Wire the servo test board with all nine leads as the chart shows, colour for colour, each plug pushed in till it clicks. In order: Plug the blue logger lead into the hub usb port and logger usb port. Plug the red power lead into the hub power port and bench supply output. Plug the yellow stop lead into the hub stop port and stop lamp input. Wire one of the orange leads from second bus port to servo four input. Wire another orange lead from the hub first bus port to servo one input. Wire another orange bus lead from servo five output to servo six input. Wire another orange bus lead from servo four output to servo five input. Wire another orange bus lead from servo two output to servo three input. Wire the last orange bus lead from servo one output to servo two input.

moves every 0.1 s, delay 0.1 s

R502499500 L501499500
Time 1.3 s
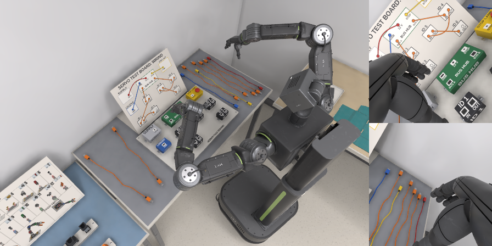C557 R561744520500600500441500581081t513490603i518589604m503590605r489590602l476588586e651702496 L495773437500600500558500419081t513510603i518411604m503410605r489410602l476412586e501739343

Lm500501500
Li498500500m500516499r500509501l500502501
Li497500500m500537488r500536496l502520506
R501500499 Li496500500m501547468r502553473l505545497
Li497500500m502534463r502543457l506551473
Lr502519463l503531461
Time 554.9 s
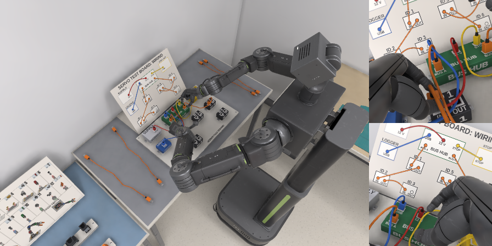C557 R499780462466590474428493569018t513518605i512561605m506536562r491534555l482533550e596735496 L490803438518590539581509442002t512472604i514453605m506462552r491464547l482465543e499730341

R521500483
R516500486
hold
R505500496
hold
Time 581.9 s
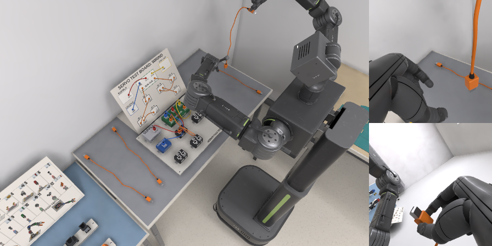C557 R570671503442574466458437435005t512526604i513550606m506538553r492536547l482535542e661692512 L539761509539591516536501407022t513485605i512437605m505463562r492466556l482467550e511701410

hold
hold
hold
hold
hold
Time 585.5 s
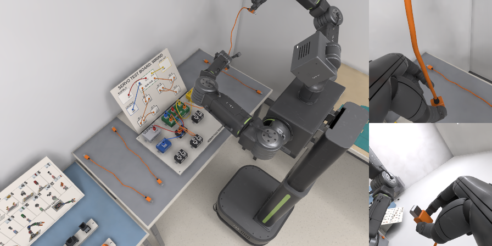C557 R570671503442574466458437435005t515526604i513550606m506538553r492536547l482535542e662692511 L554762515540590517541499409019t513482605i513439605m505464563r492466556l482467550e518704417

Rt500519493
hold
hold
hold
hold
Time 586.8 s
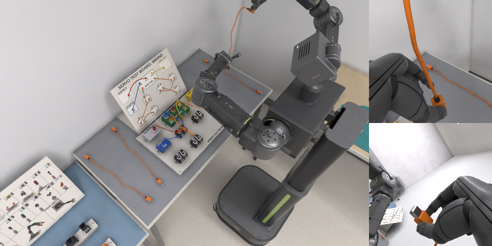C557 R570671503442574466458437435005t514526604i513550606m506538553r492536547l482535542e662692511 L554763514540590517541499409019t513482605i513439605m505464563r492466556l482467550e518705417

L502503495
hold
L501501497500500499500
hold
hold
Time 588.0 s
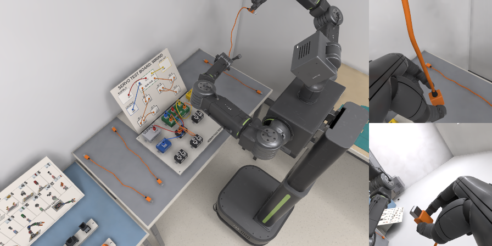C557 R570671503442574466458437435005t514526604i513550606m506538553r492536547l482535542e662691511 L555764513541590517541499409016t513480605i513440605m505464563r492466556l482467550e517708416

Lt500495500i500505500
Lt500495500i500505500
Lt500495500i500505500
Lt500495500i501505500
Lt500495500i501505500
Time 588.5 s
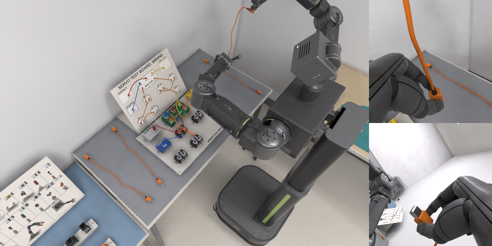C557 R570671503442574466458437435005t514526604i513550606m506538553r492536547l482535542e662691511 L555764513541590517541499409004t513472605i513448605m505464563r492466556l482467550e517708416

Lt500495498i501505498m500500499
Rt500519493i504479491 Lt501490496i501509496m500500498r500500498l500499498
Lt501486494i502513494m500500497l500500498
Lm500500497r500500497l501500498
Li502512496m500500497l501500498
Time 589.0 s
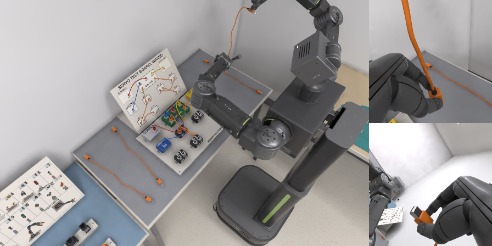C557 R570671503442574466458437435005t513526604i513550606m506538553r492536547l482535542e662691511 L555764513541590517541499409001t513470604i513450605m505463561r492466554l482467548e517708416

Lm500500497r500500498
Lr500500498l500500498
Li502513496m500500497r500500498l500500498
hold
Lt502488496m500500498r500500498l500500498
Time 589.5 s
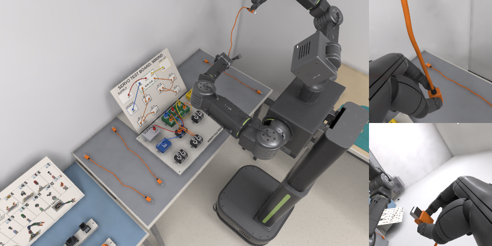C557 R570671503442574466458437435005t512526604i513550606m506538553r492536547l482535542e662691511 L555764513541590517541499409001t513470604i513449605m506463557r492466551l482467545e517708416

Li502513495m500500498r500500498l500499498
hold
hold
Lm500499499r500499499l500499499
hold
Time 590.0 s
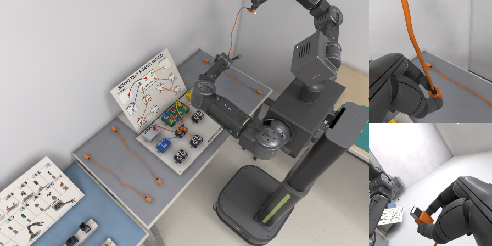C557 R570671503442574466458437435005t512526604i513550606m506538553r492536547l482535542e662691511 L555764513541590517541499409002t513470604i513450605m506463553r492466548l482465543e517708416

hold
hold
Lr499499499
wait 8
R501506497502500500500 L497493495502499501500
R502513496503500499500 L492486491503499502500
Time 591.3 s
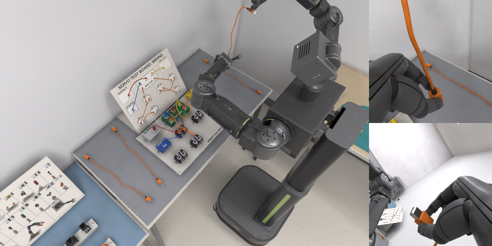C557 R570671503442574466458437435005t512527604i513550606m506538553r492536547l482535542e662691511 L555764513541590517541499409002t513470604i513450605m506462553r491465547l482465542e517708416

R504526494505501497500 L483474484505498504500
R506537492507502495500t503519493 L475464478506497505500
R507546491508502494500 L469455473508496506500e474475467
R508551490509502494500 L467450470509495506500e474472462
R508553490510502494500 L465448469509495507500
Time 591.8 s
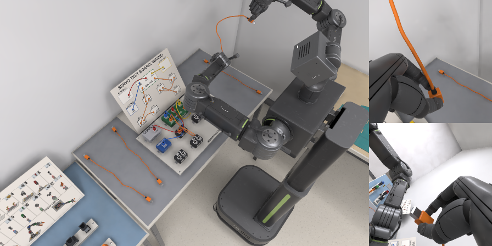C557 R572684502445579473453444431005t512526604i513550606m506538553r492536547l482535542e666695510 L546752507534590526544509411002t513470604i513450605m506462553r491465547l482465542e510702408

R508553489510502494500 L465447469509495507500
R506553489510503493500 L464447469509496507500
R502551487510503493500 L465447469509496507500
R493547482510503493500 L467446470510495508500e488477459
R484542477510502493500 L470444472511494509500e491477461
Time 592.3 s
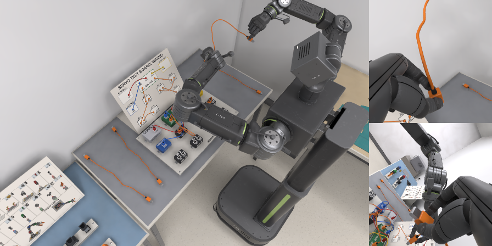C557 R574706498451586486446458427005t512526604i513550606m506538553r492536547l482535542e674700507 L531731495523589540549525416002t513470604i513450605m506462553r491465547l482465542e501692391

R475538473510502494500 L476441476512493510500e495478467
R470535470510502494500e474493511 L481438479514493511500e498480473
R467534469510502494500e468491512 L486435482515492512500e500480477
R465532468510503494500 L489433483516492513500e501482480
R465532468510503494500 L490433483517491513500e502483482
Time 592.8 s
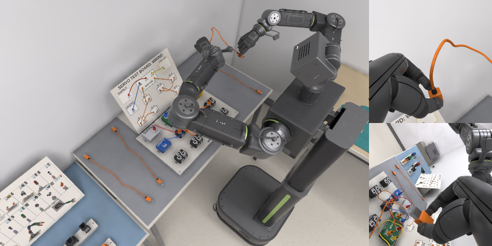C557 R564722488460592500441474424005t513526604i513550605m506538553r492536547l482535542e668700510 L522707487506582557551547428002t513470604i513450605m506462553r491465547l482465542e498683378

R465533468510503494500 L490434483517491513500e503484484
R465533468510502494500 L491434484517491513500e504484486
R465533468510502495500 L491434484517491513500e505484488
R465532469510502495500 L491436485516492512500e505485490
R468530470509503495500 L491440486515492511500e504487491
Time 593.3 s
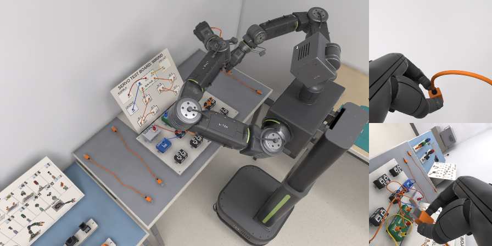C557 R550736477469594514437490423005t513526604i513550606m506538553r492536547l482535542e648695515 L517680482484566574548570448002t513470604i513450605m506462553r491465547l482465542e499676371

R474524475508502496500 L493451488513494509500e504490494
R481518482506502497500 L495464491510495507500
R489510489 L498478494506497505500
hold
hold
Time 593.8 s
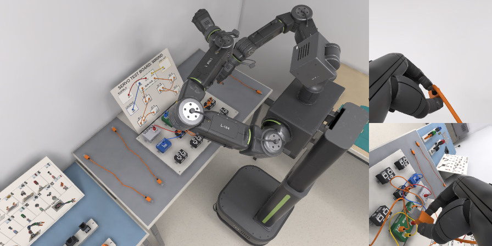C557 R541745469474594523434500424005t513526604i513550606m506538553r492536547l482535542e630692514 L514663479472552581543582462002t513471604i513450605m506462553r491465547l482465542e501672368

hold
hold
hold
hold
hold
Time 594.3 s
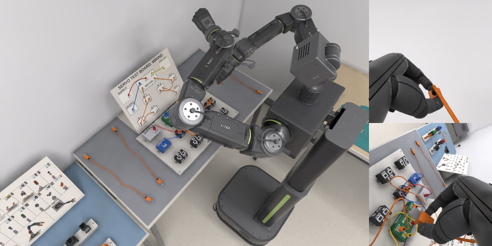C557 R540745469474594523434500425005t513526604i513550606m506538553r492536547l482535542e629692514 L514662479472551581543582463002t513471604i513450605m506462553r491465547l482465542e501672368

R501500500 L502500500
hold
hold
hold
hold
hold
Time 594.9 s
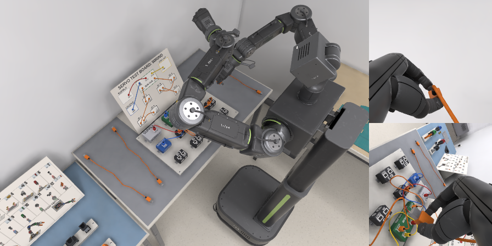C557 R540745469474594523434500425005t513526604i513550606m506538553r492536547l482535542e629692514 L514663479472551581543582463002t513471604i513450605m506462553r491465547l482465542e501672368

Rt502516495i503482493
Rt501507499i501492498
Rt500499500i500501500
hold
Rt500499499i500502499
Rt500498500i500502500
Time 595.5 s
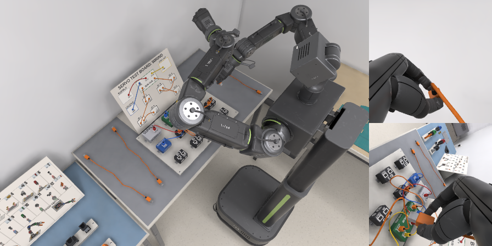C557 R540745469474594523434500425008t512524605i513552606m506538553r492536547l482535542e629692514 L514662479472551581543582463002t513471604i513450605m506462553r491465547l482465542e501672368

Rt500496500i499505500
Rt500491500i499510500m500500502r500500501l500500502
Ri500509500m500499506r500498505l501498503
Rt500495500m499500506r500499504l500498505
Rm499500505r500499506l500499503
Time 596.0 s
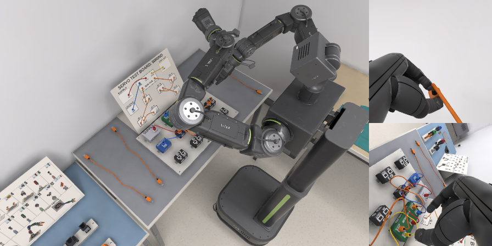C557 R540745469474594523434500425020t512517604i512561606m506537555r492535549l482534544e629692514 L514662479472551581543582463002t513471604i513450605m506462553r491465547l482465542e501672368

Rm500500504r500499504
Rl500500501
R501499499m500500502r500500502
Rl500500501
R504495502498503499500m500500501l501500502
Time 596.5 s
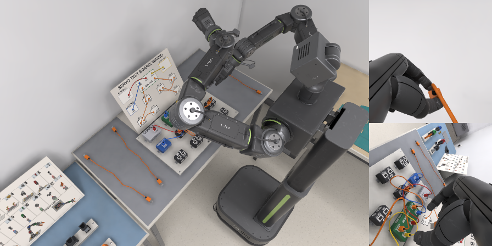C557 R540745469474594523434500425022t512515604i513563606m505537561r492534555l482533548e629692514 L514662479472551581543582463002t513471604i513450605m506462553r491465547l482465542e501672368

R507490505496506499500
R509485511493511498500
R510483515490515498500l500500501
R507486517488518497500
R502490518487519497500
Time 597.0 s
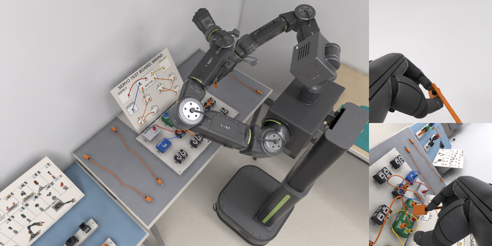C557 R543741472478596519427496432022t512515604i513563606m505537562r492534556l482533550e634691515 L514662479472551581543582463002t513471604i513450605m506462553r491465547l482465542e501672368

R498496518487520497500
R494500518487521497500
R493502517487521497500
R492502517487521497500e500500500
R493502517487521498500
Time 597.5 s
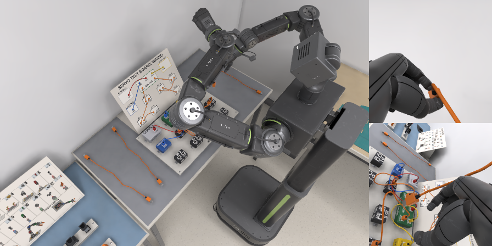C557 R542739479485599506411489456022t512515604i513563606m505537562r492534556l482533550e638693515 L514663479472551581543582463002t513471604i513450605m506462553r491465547l482465542e501672368

R493502517487520498500
R493503517487520498500
R492503517486520497500
R492503517486521497500
R493503517487521497500
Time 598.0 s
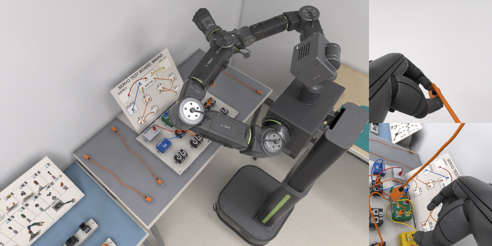C557 R539741486488599491402487485022t512515604i513563606m505537562r492534556l482533550e639694515 L514662479472551581543582463002t513471604i513450605m506462553r491465547l482465542e501672368

R493503515487521498500
R493504513487521498500
R493506508487521498500
R493509502487520497500
R493510497487520497500e491501500
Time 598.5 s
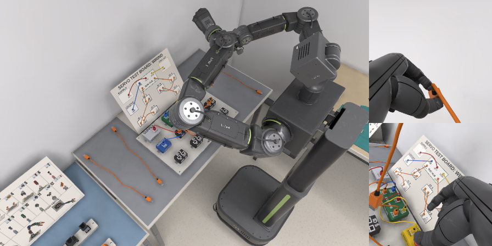C557 R536742492487596475402491517022t512515604i513563606m505537562r492534556l482533550e638695515 L514662479472551581543582463002t513471604i513450605m506462553r491465547l482465542e501672368

R493511493488519498500e490502500
R494509492490516498500e491502500
R496508493492512499500e493503500
R498505496495508499500
hold
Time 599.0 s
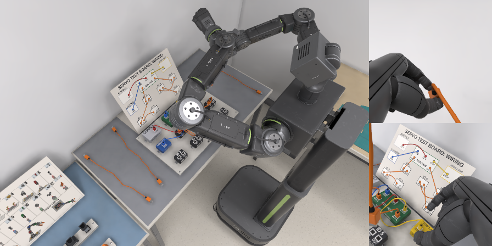C557 R533746490482592464409499541022t512515604i513563606m505537562r492534556l482533550e635696516 L514663479472551581543582463002t513471604i513450605m506462553r491465547l482465542e501671368

hold
hold
hold
hold
hold
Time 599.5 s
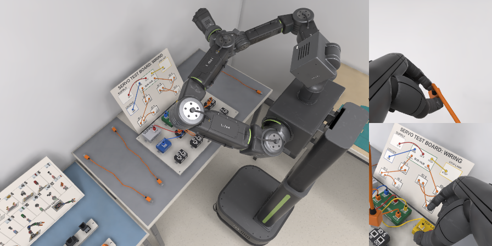C557 R533747490481591462410500544022t512515604i513563606m505537562r492534556l482533550e634696516 L514662479472551581543582463002t513471604i513450605m506462553r491465547l482465542e501672368

hold
hold
hold
hold
hold
hold
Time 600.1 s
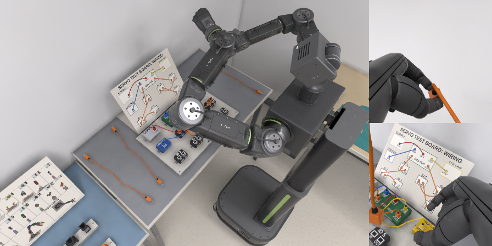C557 R533747490481591462410500544022t512515604i513563606m505537562r492534556l482533550e634696515 L514662479472551581543582463002t513471604i513450605m506462553r491465547l482465542e501672368

hold
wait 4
R500499494501498500500i500499500
R500499489501495499500t501506499i501493499m500500499r500500499
R500499480502490498500t501502500i500498500m499500500r500499500
R500500474502487497500t501506499i501494499m500500499r500500499
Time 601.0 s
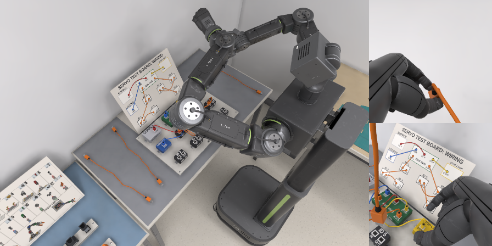C557 R533747489482591463409500542020t512516604i513561605m505537562r492534556l482533550e634696515 L514662479472551581543582463002t513471604i513450605m506462553r491465547l482465542e501672368

R499500470502487498500t500499500i499502500m500500501r499500500
R497500469502490498500
R496500472501494499500
R496499475t500499501
R497499481
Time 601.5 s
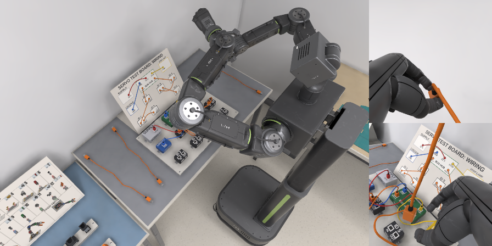C557 R532747478491592463404502528018t513518604i513561605m505537563r491534555l482533550e628695515 L514662479472551581543582463002t513471604i513450605m506462553r491465547l482465542e501672368

R498499486e491497498
Re493497498
hold
R500500498
hold
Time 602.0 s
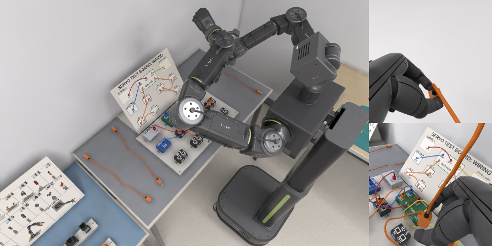C557 R531747473491592463404502528019t513517605i513561605m505537563r491534555l482533550e625694514 L514662479472551581543582463002t513471604i513450605m506462553r491465547l482465542e501671368

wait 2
Rt500506500i500495500
hold
Rt500506500i500495500
R501499499t500505500i500495500
Rt500505500i500495500
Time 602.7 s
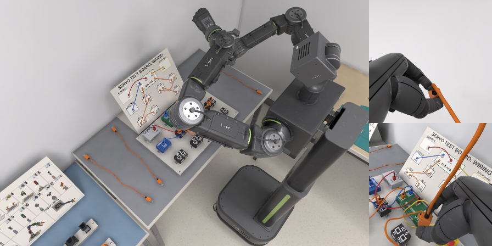C557 R530747473491592463404502528011t513523605i513557605m505537563r491534555l482533550e625694514 L514662479472551581543582463002t513471604i513450605m506462553r491465547l482465542e501671368

Rt500505500i501495500
Rt500505500i501495500
Rt500505500i501495500
Rt500504499i500496499m500500499
Rt501509497i501492497m500500498r501500499l500500498
